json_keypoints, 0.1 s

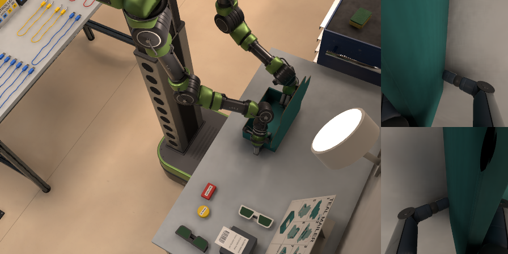R 449 -120 2, 9 11 -99, 2 99 11, 4, tips 0 1 127, 12 22 129, -12 22 129. L 458 146 3, 14 -27 -95, 6 96 -26, 10, tips 0 3 128, 12 -24 130, -12 -23 130. Base. Camera 821 -953 1832, -34 37 -86, 85 51 -12
{"right": {"points": [437.9, -132.2, 120.5, 448.4, -131.5, 0.3, 448.9, -107.7, 2.9], "thumb": [0.0, 1.4, 126.8], "index": [11.5, 22.4, 129.2], "middle": [-11.5, 22.4, 129.4]}, "left": {"points": [441.1, 178.4, 117.1, 458.8, 160.7, -1.2, 457.0, 131.8, 6.6], "thumb": [0.0, 3.4, 128.2], "index": [11.5, -24.1, 129.8], "middle": [-11.5, -23.1, 130.2]}, "base": [0.0, 0.0, 0.000]}

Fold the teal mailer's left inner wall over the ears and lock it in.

{"right": {"points": [439.2, -131.5, 116.7, 449.6, -129.2, -3.3, 450.0, -109.4, -1.2], "thumb": [0.0, 5.9, 124.7], "index": [11.5, 16.2, 127.1], "middle": [-11.5, 15.6, 127.5]}, "left": {"points": [439.5, 177.1, 118.1, 457.9, 158.9, 0.2, 456.2, 133.3, 6.9], "thumb": [0.0, 0.5, 128.0], "index": [11.5, -22.6, 129.6], "middle": [-11.5, -22.9, 130.1]}}
